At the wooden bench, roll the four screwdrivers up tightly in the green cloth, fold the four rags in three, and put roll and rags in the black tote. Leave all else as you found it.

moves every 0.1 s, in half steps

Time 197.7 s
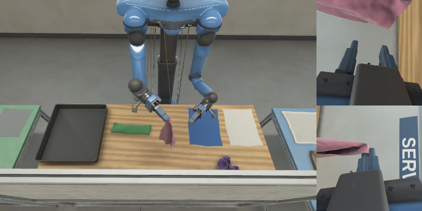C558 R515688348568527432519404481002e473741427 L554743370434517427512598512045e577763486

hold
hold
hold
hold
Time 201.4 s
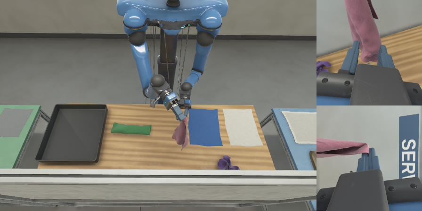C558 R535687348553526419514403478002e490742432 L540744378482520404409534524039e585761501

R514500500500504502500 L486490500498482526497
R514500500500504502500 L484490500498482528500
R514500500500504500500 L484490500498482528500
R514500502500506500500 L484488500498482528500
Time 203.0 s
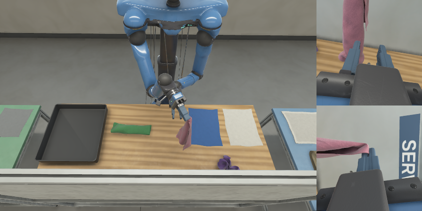C558 R540688348548526416513403477002e495741433 L534740378500513401400500500036e583762492

hold
hold
hold
hold
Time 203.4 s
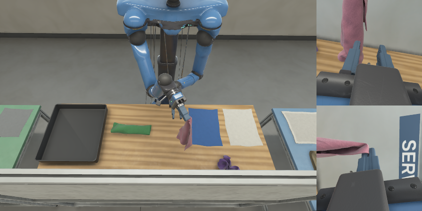C558 R540688348548526416513403477002e495741433 L534740378500513401400500500036e583762492

hold
hold
hold
hold
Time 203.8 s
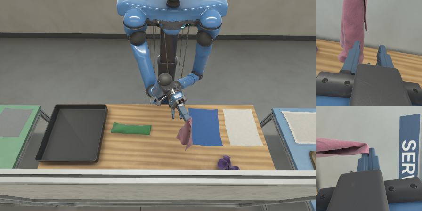C558 R540688348548526416513403477002e495741433 L534740378500513401400500500036e583762492

hold
hold
hold
hold
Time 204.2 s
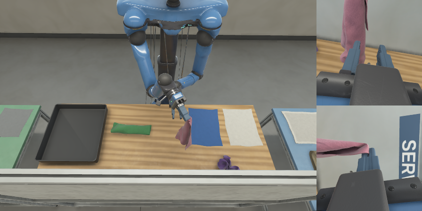C558 R540688348548526416513403477002e495741433 L534740378500513401400500500036e583762492

hold
hold
hold
hold
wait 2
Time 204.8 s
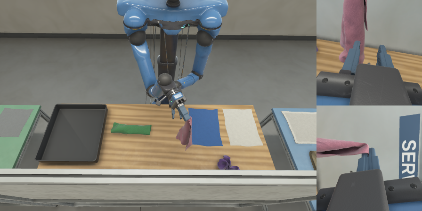C558 R540688348548526416513403477002e495741433 L534740378500513401400500500036e583762492

hold
hold
hold
hold
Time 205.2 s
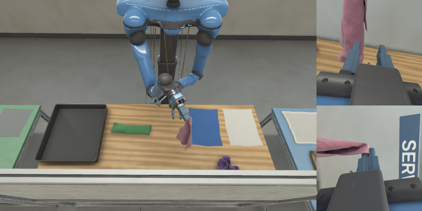C558 R540688348548526416513403477002e495741433 L534740378500513401400500500036e583762492

hold
hold
hold
hold
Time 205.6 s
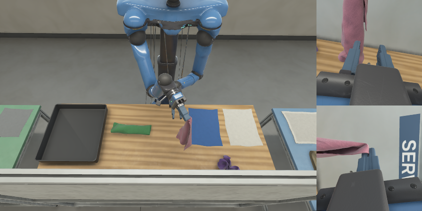C558 R540688348548526416513403477002e495741433 L534740378500513401400500500036e583762492

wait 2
L502496496
L502494488500500500496
L504490478
L504488468502500500492
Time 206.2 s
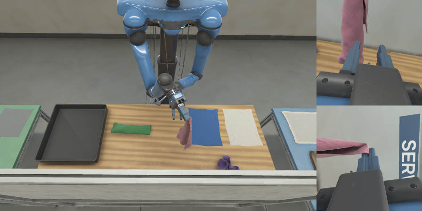C558 R540688348548526416513403477002e495741433 L535739375500513401400500500036e581762491

L504490462
L504492462500500500491
L502494462
L500498462
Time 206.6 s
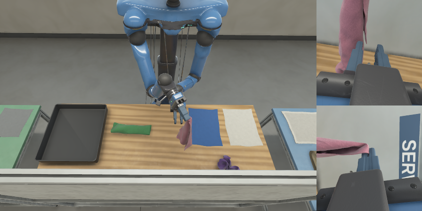C558 R540688347548526416513403477002e495741433 L535737366500514401400499500027e576763485

L502500462
L500500460
L500502458
L500504460
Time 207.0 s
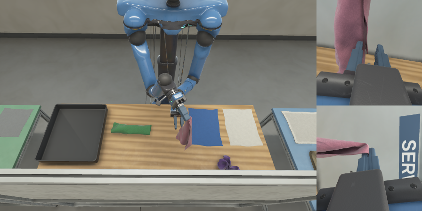C558 R540688348548526416513403477002e495741433 L536738357500514401400500500027e573762478

L500504470
L500504482
hold
hold
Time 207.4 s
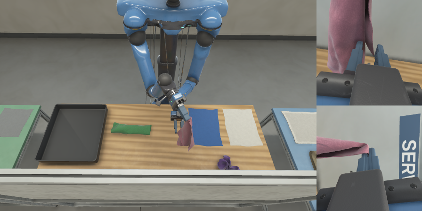C558 R540688347548526416513403477002e495741433 L536739352500514401400500500027e571762475

L500498502500500498490
L500498500500500498473
hold
hold
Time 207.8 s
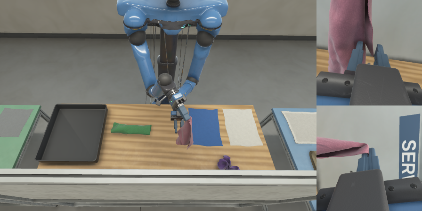C558 R540688348548526416513403477002e495741433 L536738352500514401400500500018e571762475

hold
hold
hold
L500500500
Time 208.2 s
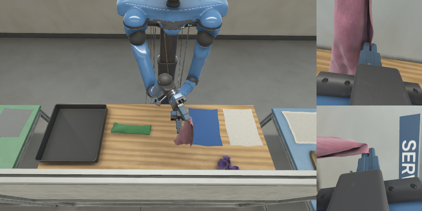C558 R540688348548526416513403477002e495741433 L536738352500514401400500500002e571762475

hold
hold
hold
L500498498
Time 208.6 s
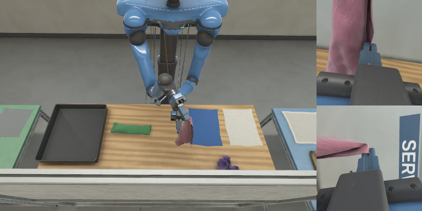C558 R540688347548526416513403477002e495741433 L536738352500514401400500500002e571762475

hold
hold
L500500500
hold
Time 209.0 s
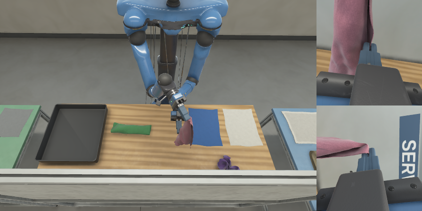C558 R540688348548526416513403477002e495741433 L536738352500514401400500500002e571762475

hold
hold
hold
hold
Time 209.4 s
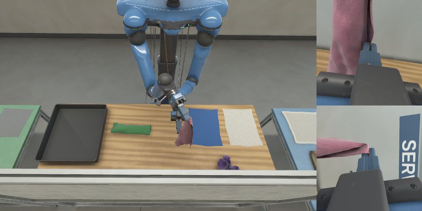C558 R540688348548526416513403477002e495741433 L536738352500514401400500500002e571762475

hold
hold
hold
hold
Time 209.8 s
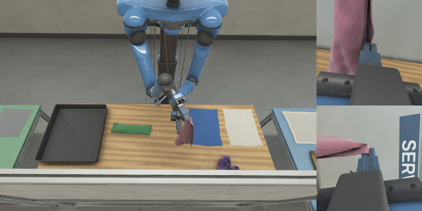C558 R540688348548526416513403477002e495741433 L536738352500514401400500500002e571762475

hold
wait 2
R496502500 L500498506502500496500
R488506500500504500500 L504496514502502490500
R478510498500506500500 L508494528502506482500
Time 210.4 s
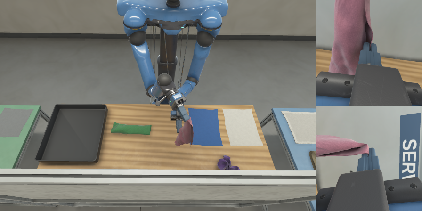C558 R539688347547526416513403477002e494742434 L536738353500515401400504501002e571762475

R470514498500508500500 L510492538504510474500
R466518498502510502500 L512490540504512470500
R466520498502512502500 L512490538504510470500
R466520498502510500500 L512490532504510470500
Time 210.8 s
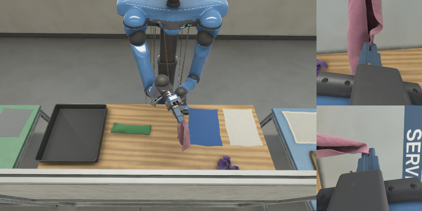C558 R532692347541527413512404475002e492744436 L539736362495518402403525509002e575762482

R466520498502510500500 L512490526506510470500
R468520498502510502500 L512490518506510470500
R470522500502510502500 L512490512504512468500
R470524500502512500500 L514490506502510468500
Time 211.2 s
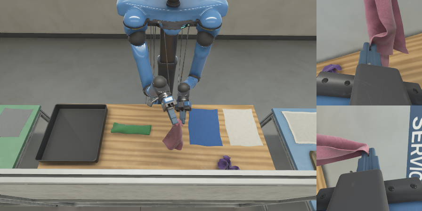C558 R525697346534529410510404473002e489747439 L541734366492524403413546518002e576762484

R470522502502512500500 L512488502502508468500
R470522504502512500500 L512486500502506468500
R470522504502510500500 L514486500502506468500
R470524504502510502500 L512488498502508468500
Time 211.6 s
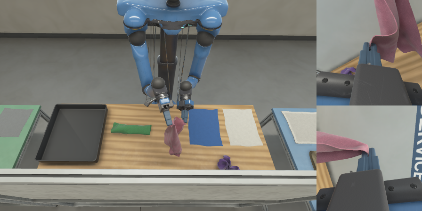C558 R519702347526530408508405471002e486750443 L544731366493527404428565524002e575762482

R472524506502512502500 L512488496502508468500
R474524508502512500500 L514486496502506468500
R474524510502510500500 L514486494500506468500
R472524510502510500500 L512486492500506468500
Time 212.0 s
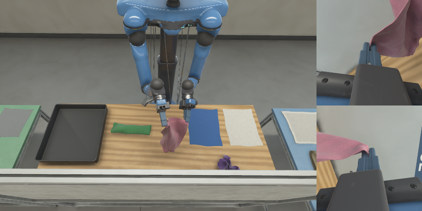C558 R512708349518531407506405469002e484753448 L547729365494530405447580528002e574762478

R472526510502512500500 L512486490502506468500
R474526512502512500500 L514486488502508468500
R474526512500512500500 L514484484502508468500
R474528514502512500500 L514484482502506470500
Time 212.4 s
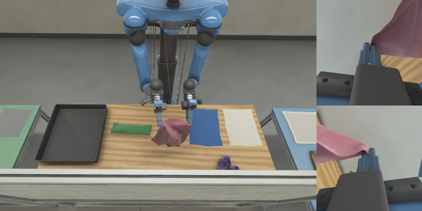C558 R506713351510532406503405468002e482756454 L550726362497532405470590531002e572761473

R476528514502512500500 L514484478502506470500
R476528516502510502500 L514484476502508468500
R478526516502510502500 L512484474500508468500
R482520512502508500500 L508488478500504476500
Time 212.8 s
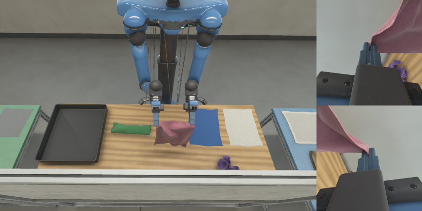C558 R501720354502534406501406466002e480758460 L553722357499533406493594533002e571760465

R490512508 L506492486500502486500
R496506504500502500500
R500502500500502500500
R500500500 L500500500
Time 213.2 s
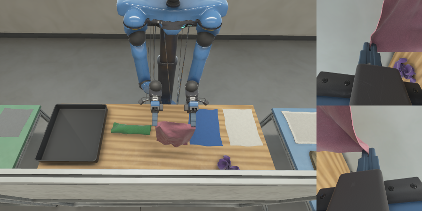C558 R500721355500534406500406466002e479759462 L554721355500534406499594534002e570759463

hold
L500498500
hold
hold
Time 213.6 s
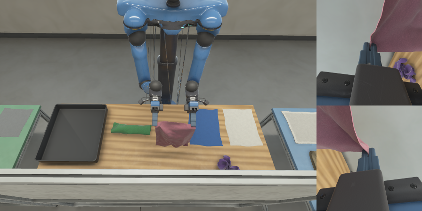C558 R500721355500534406500406466002e479759462 L554721355500534406499594533002e570759463

hold
hold
hold
hold
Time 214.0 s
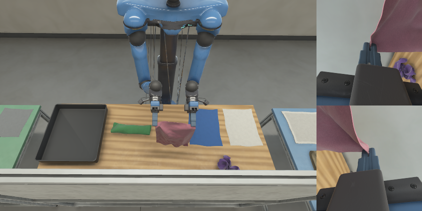C558 R500721355500534406500406466002e479759462 L554721355500533406499594533002e570759463

hold
hold
hold
hold
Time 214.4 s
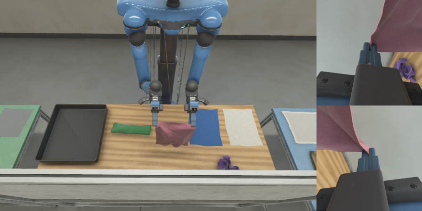C558 R500721355500534406500406466002e479759462 L554721355500533406499594533002e570759463

hold
hold
hold
hold
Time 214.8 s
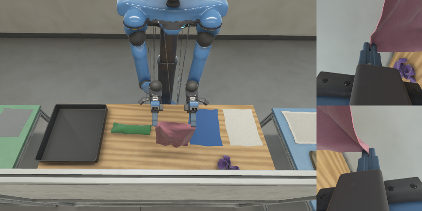C558 R500721355500534406500406466002e479759462 L554721355500533406499594533002e570759463

hold
hold
hold
R500500492 L500500492
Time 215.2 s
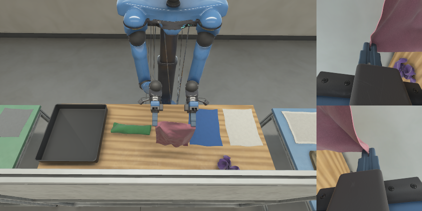C558 R500721355500534406500406466002e479759462 L554721355500533406499594533002e570759463

R500500482 L500500482
R498502464 L502502464
R498504450 L504504450502502498500
R496506448 L504508448
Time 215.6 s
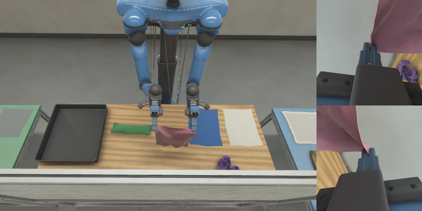C558 R499722346500534406500406466002e480757457 L554722346500534406500594534002e569758458

R498508452 L502510452
R498510458 L502510458
R498510462 L502510462
R500512466 L500512466
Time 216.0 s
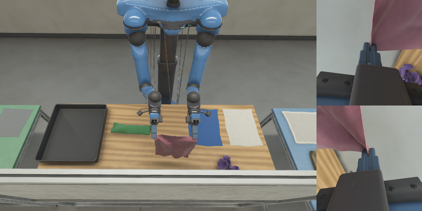C558 R499725337500534406500406466002e480755452 L555725337500534406500594534002e569756452

R500516466 L500516468
R500524468 L500522468
R500530472 L500528470
R500530480 L500532480
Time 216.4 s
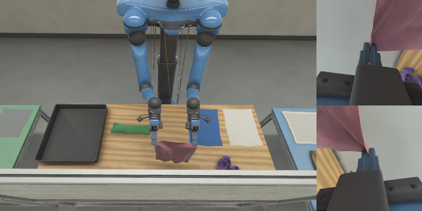C558 R499730330500534406500406466002e480754449 L554730330500534406500594534002e569755450

R500530490 L500532492
R500530506502500500500 L500530508502500500500
R500528522 L500528520
R500526532502500500500 L500524530
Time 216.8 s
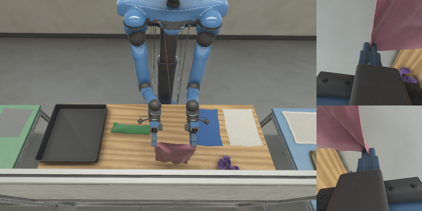C558 R499737332500535406500406465002e479756453 L554737332500535406500594535002e570756453

R500524536502500500500 L500526536502500500500
R500524536504500500500 L500524538
R500522536 L500522536502500500500
R500522538502500500500 L500520538504500498500
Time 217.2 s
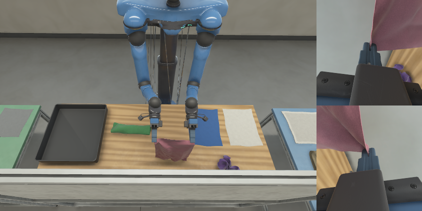C558 R499742340500536407500407464002e478758460 L555742340500537407500593537002e571759462

R500520542502500500500 L500520542
R500518546504500500500 L500518544502500500500
R500518546504500500500 L500516546502500500500
R500518546 L500518548504500500500
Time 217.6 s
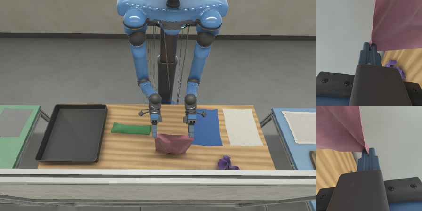C558 R499746350500538408500408462002e475761469 L555746350500539408500592539002e573761471

R500518548504500500500 L500518548
R500518548 L500518546502500500500
R500518546504500500500 L500520544504500500500
R500520544504500500500 L500520544
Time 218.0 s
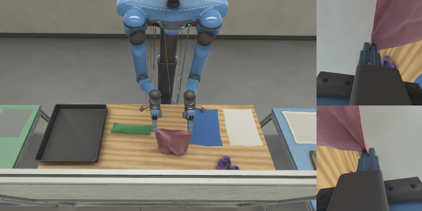C558 R499750360500541409500409459002e472762479 L555751360500541409500591541002e576762481

R500522542504500500500 L500522544504500500500
R500524542504500500500 L500522542504500500500
R500522542504500500500 L500522542506500500500
R500522542506500500500 L498522542
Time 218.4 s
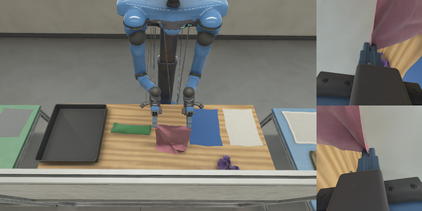C558 R499755370500544410500410456002e469763488 L554755370500544410500590544002e579762490

R500524542 L498524542504502500500
R500524542504500498500 L500524542506502500500
R500524542506500500500 L500526542506500500500
R500524540506500500500 L500526540504500498500
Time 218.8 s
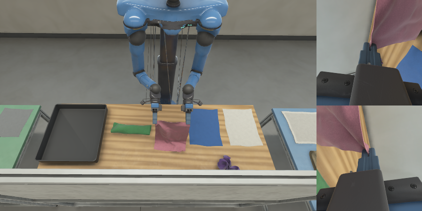C558 R499761379500547412500412453002e464762496 L554761379500547412500588547002e583761499

R500526540504500500500 L500526540504500498500
R500526540504500500500 L500526542506500500500
R500526538504500500500 L500524540
R500520530504500500500 L500518528504500500500
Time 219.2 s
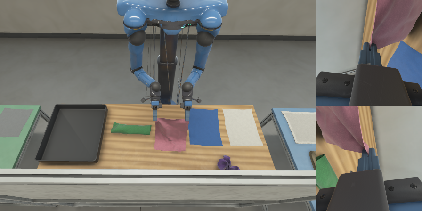C558 R499767387500549413500413451002e459760503 L554767388500550413501587550002e587760507

R500512518 L500512516
L500506508
R500502502
L500500498
